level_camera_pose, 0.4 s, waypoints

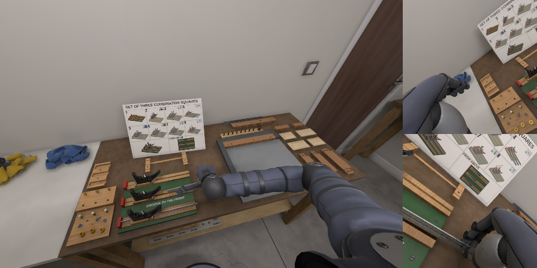R 4 608 342, 1 99 12, -21 -11 97, 0, tips 15 41 124, 24 52 126, 5 53 125, -10 42 56, -22 42 51. L -437 269 141, 0 100 0, 24 0 -97, 96, tips 15 12 123, 21 -106 124, 4 -106 125, -13 -107 122, -28 -104 102. Base. Camera 658, 0 68 74, 100 0 0
R501652335501599512479489597000t500500500i500500500m500500500r500500500l500500500 L391567285500600500524500403096t500500500i500500500m500500500r500500500l500500500 B500500500

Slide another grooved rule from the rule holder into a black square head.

R498655335500599512479489597000t501517493i497490496m500493496r500501500l501499501
